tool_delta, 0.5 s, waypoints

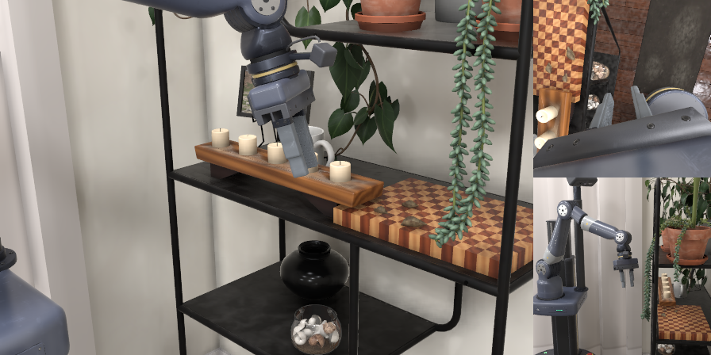R 44 288 923, 28 95 -11, -36 0 -93, 32. Camera 438, -1 32 95, 100 3 0

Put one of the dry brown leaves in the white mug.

R567337604528536445500
